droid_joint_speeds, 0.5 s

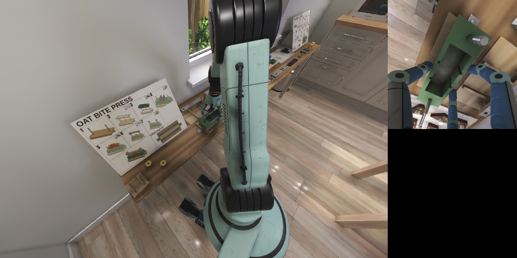R joints 51 19 114 12 41 -49, 251 -340 60, -2 0 -100, 98 -19 -2, 73, tips 0 -51 147, 34 22 146, -35 22 146. Torso joints 147. Base. Camera 27 151 628, 35 -48 -81, -81 -59 0

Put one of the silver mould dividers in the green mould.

[0.01, -0.04, -0.01, -0.01, 0.04, 0.01, 0.37, 0.000, -0.001, -0.002, 0.016, 0.007, 0.000, -0.015, 0.008, 0.001, 0.000, 0.000, 0.000, 0.000]
